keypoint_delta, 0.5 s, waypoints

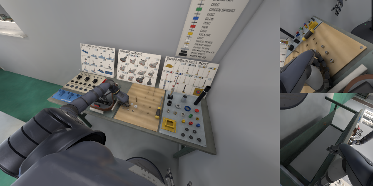R 233 746 -11, 52 30 80, -86 22 47, 96, tips 15 -12 123, 21 106 124, 4 106 125, -13 107 122, -28 104 102. L -134 664 443, 0 100 1, -90 0 43, 8, tips 17 -30 106, 18 -63 108, 6 -43 74, -10 -40 66, -21 -40 60. Head 32 49. Camera 1448, 0 75 66, 100 0 0

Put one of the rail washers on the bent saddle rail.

R500500500t500500500r500500500 L500500500504501498496501502t500498500i500505500m500500500r501500500l500500500
